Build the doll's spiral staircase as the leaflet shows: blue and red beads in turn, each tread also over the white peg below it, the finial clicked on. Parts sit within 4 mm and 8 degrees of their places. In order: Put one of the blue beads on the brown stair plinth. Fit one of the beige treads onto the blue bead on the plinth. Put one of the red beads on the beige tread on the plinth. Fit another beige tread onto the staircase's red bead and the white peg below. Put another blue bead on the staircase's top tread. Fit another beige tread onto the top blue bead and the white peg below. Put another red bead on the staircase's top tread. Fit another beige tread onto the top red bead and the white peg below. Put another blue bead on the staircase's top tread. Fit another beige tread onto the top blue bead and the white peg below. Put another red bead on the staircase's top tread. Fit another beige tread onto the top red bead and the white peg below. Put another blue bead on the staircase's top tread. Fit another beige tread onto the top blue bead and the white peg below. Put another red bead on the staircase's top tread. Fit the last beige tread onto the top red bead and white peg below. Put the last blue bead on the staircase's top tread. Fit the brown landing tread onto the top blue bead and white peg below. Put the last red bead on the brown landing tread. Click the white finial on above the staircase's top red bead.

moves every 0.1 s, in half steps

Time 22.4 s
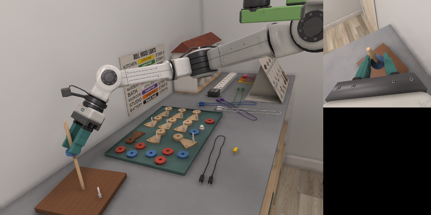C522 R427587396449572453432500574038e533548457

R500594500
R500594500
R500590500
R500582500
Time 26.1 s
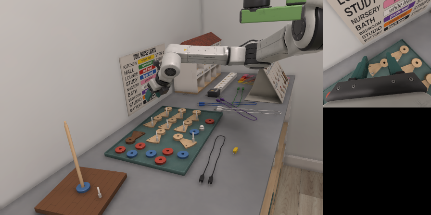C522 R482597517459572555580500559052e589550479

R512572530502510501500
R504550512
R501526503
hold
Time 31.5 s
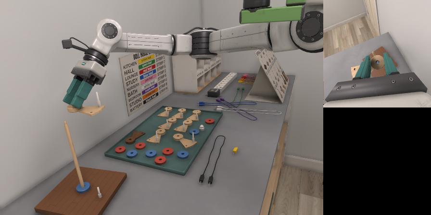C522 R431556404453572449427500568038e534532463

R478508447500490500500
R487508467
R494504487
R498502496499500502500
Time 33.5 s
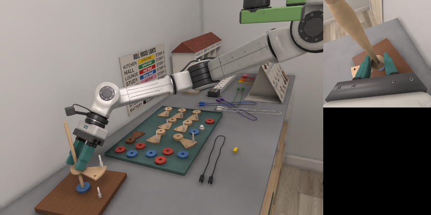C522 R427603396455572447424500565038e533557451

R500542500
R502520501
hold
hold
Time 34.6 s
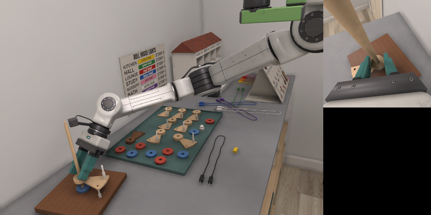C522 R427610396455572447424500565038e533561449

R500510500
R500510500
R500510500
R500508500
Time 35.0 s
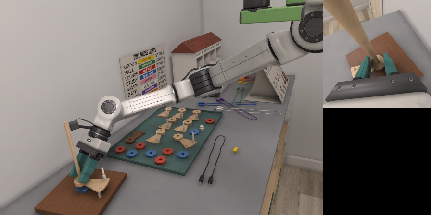C522 R427613396455572447424500565038e533562448

R500508500
R500510500
R500512500
R500510500
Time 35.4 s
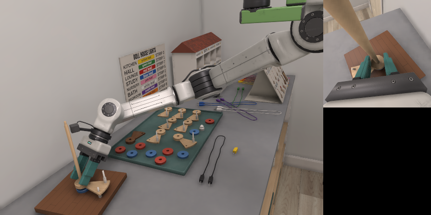C522 R427615396455572447424500565038e533563447

R500506500500500500514
hold
hold
R500500500
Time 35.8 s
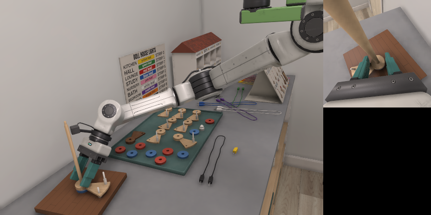C522 R427616396455572447424500565050e533564447

hold
hold
hold
hold
R513482513
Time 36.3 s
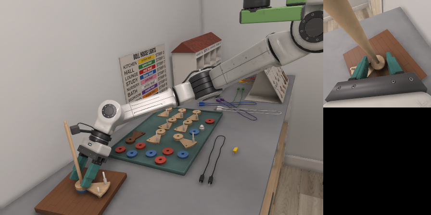C522 R427616396455572447424500565052e533564447

R528462528
R548444548500496500500
R567440556501488498500
R587444561500478500500
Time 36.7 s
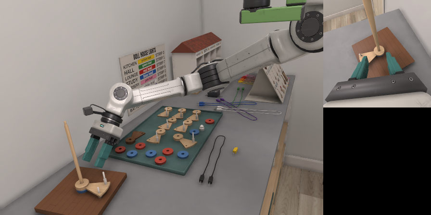C522 R439604406458572445420499560052e542560458

R601458560498470499500
R612474558498464499500
R618488556499460497500
R623502552499458497500
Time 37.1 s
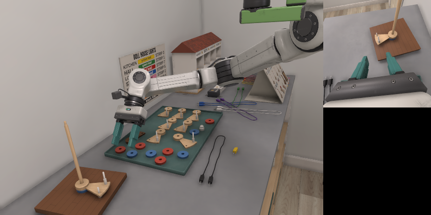C522 R463599419474572436407500538052e558560468

R620510548500458500500
R610522542500460500500
R593532535498466499500
R566536523499476497500
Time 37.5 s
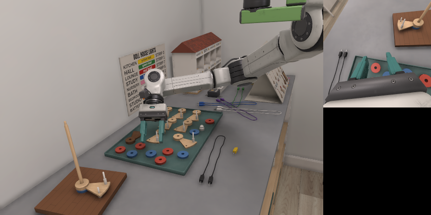C522 R483604426489572432401499515052e572562471

R537532513499486497500
R516520505
R504508500500498500500
hold
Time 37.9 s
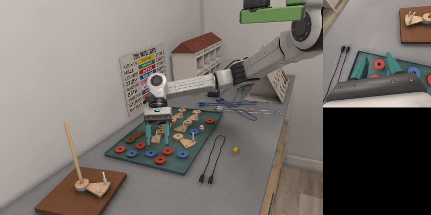C522 R488608428494572431400500509052e574564471

R500500500
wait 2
R501518498
R501538498
R501554498
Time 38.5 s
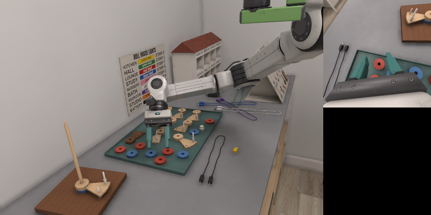C522 R488611428494572431400500509052e574565470

R500558500
R500548500
R501534498
R500518500
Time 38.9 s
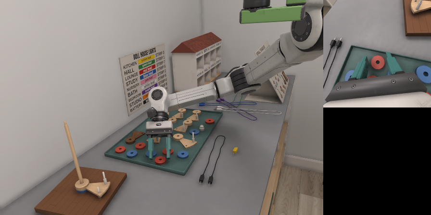C522 R488623428494572431400500509052e574569467

R500506500e501508494
hold
R502498501500500500479
hold
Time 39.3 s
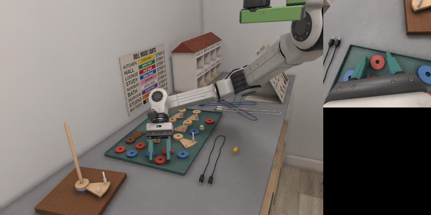C522 R488624428494572431400500509052e574570466

R500498500
hold
hold
hold
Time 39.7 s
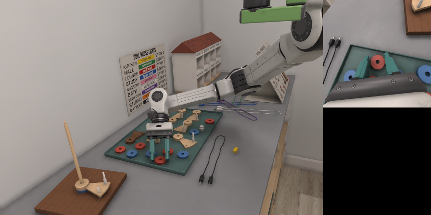C522 R488623428494572431400500509038e574570466

hold
hold
R500500500500500500492
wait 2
R500476500
R500450500
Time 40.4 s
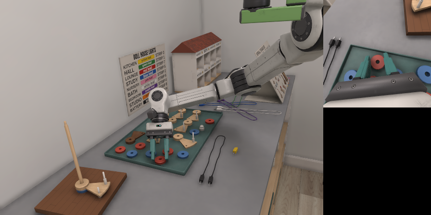C522 R488623428494572431400500509038e574570467

R495420497500502500500
R486400492500504500500
R473388486500510500500
R461388479498514499500
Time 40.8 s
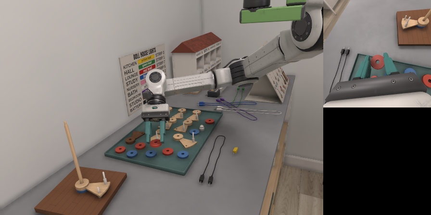C522 R485602426491572432401500513038e573562472

R451392473498518499500
R442396468499520502500
R435402464499522502500
R428408461500524500500
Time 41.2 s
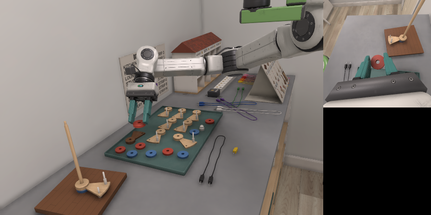C522 R473579420482572433404500527038e564552474

R421416457500524500500
R414424453499524502500
R409436450499522502500
R402448449499520502500
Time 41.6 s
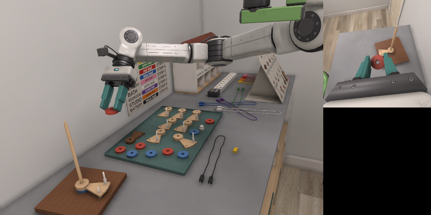C522 R455563410471572437410501543038e548540471

R401464448501518503500
R403480447502516501500
R415494454500512500500
R433506465
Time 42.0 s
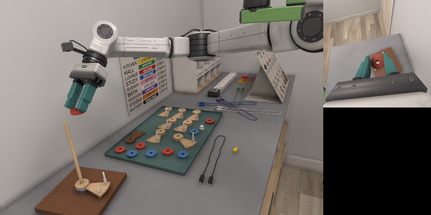C522 R434558399464572441415501552038e531533461

R455510478501504503500
R473510486
R487506495
hold
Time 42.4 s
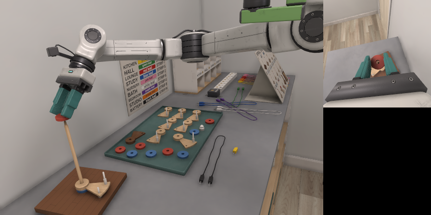C522 R427559395462572441416500554038e526533456

R502502501
hold
hold
hold
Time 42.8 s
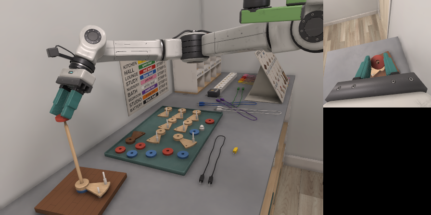C522 R428560395462572441416500554038e526533456

R502512501
R502526501
R502536501
R500542500
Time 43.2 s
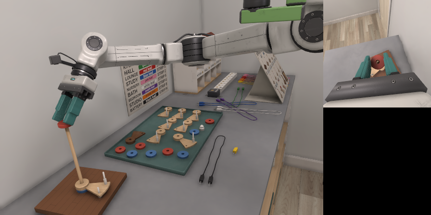C522 R428565395462572441416500554038e527536456

R500562500
R500582500
R500594500
R500598500
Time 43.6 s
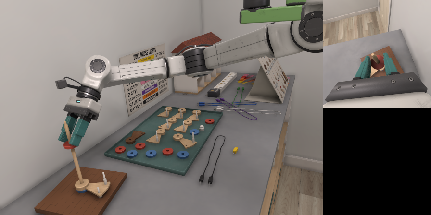C522 R428584395463572441416500554038e528545454

R500600500
R502600501
R500598500
R500592500
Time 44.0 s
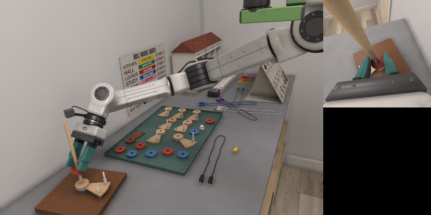C522 R428603395463572441416500554038e530556449

R500570500
R502548501500500500514
R501524498
hold
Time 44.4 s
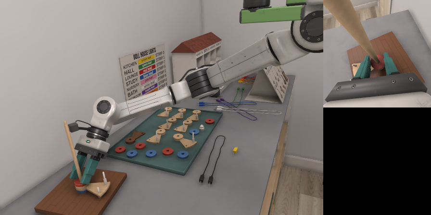C522 R428614395463572441415500553044e530562445

hold
hold
hold
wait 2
R510482515
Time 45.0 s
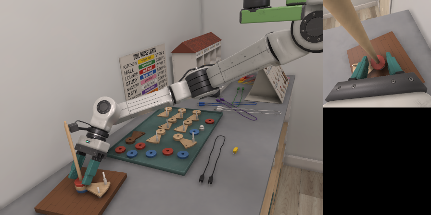C522 R428614395463572441416500554052e530561445

R521464531
R538450553500504500500
R556448566501510498500
R570452579500516500500
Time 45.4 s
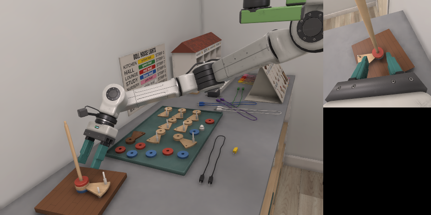C522 R435605406460572443418500557052e539559457

R577462581500520500500
R585476583498522499500
R588482583498524499500e613508549
R590490584498528499500e619512538
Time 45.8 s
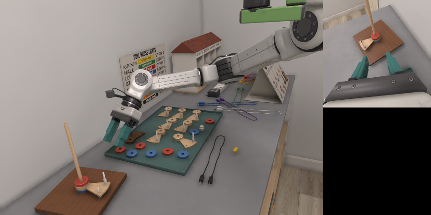C522 R451599421452572449427500568052e562559470

R591496582501528498500e620510530
R592500580501528498500e621508519
R592504580498528499500e620506509
R594508581498530499500e621508500
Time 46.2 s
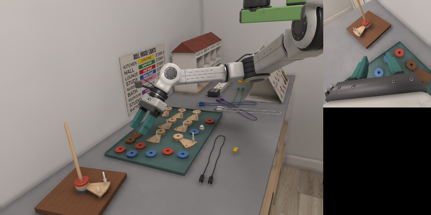C522 R473598441442572462445500583052e588561474

R594512581500530500500
R593516579500528500500
R591520578499528497500
R582524570499524497500
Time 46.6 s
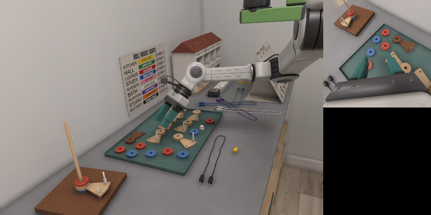C522 R490601456435572474462500592052e613563471

R570528558500520500500
R549530539500514500500
R528526524500508500500
R513516510
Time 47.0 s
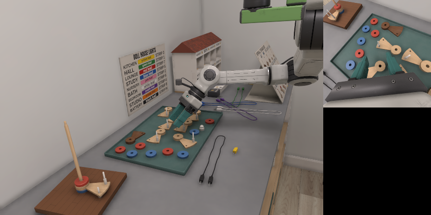C522 R504608467432572483475500597052e625565465

hold
R500500500
hold
hold
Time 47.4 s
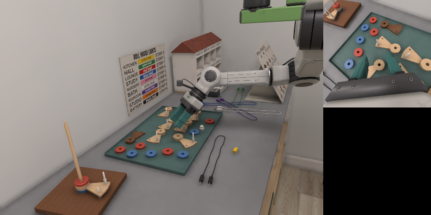C522 R504608468432572483475500597052e625566465

R500516500500502500500
R501534498
R501550498500502500500
R502552501
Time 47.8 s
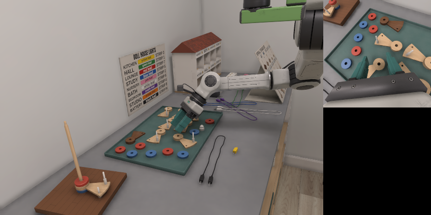C522 R504613468432572483476500597052e625569463

R502546501e497526482
R500530500e497520486
R500516500
R500504500
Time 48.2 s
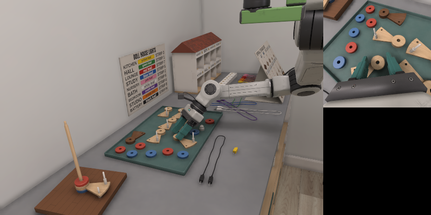C522 R504622468432572484477500597052e625573460

hold
R501500498501500498479
R500500500
R500498500500500500500
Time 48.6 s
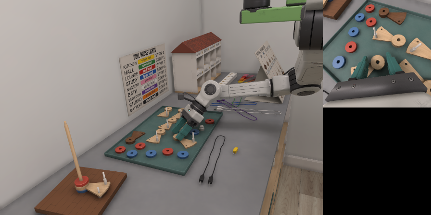C522 R504622468433572484477500597049e624572460

R500498500
hold
hold
hold
R500500500500500500492
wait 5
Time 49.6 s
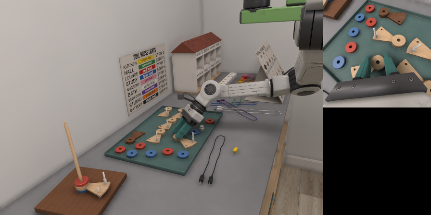C522 R504622468433572484477500597038e624572460

R500476500
R498448499
R492418490500496500500
R482400480500488500500
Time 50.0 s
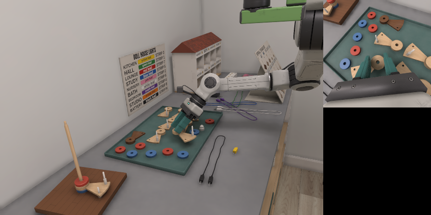C522 R504612467433572483476500597038e625567464

R463396464500480500500
R448402450500472500500
R436410439500466500500
R432416434499462502500
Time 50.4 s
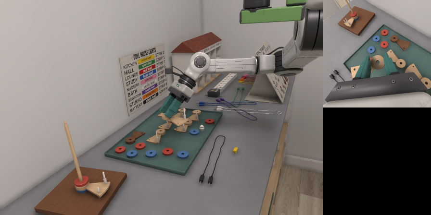C522 R495593459436572473461500592038e612556475

R430424430499460502500
R426428428500460500500
R423434426500460500500
R423438426499460502500
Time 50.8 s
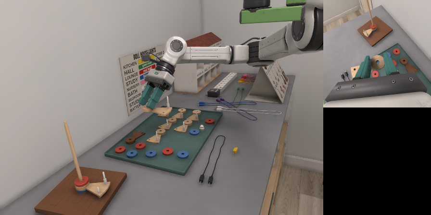C522 R480577444447572455435500576038e588547481

R422442423499462502500
R421446422500462500500
R419452421500462500500
R419456421500464500500
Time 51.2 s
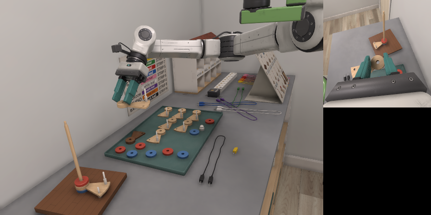C522 R460564425465572440414500551038e560539477

R417462420500464500500
R415468419499466502500
R415478419499470502500
R420486424502476501500
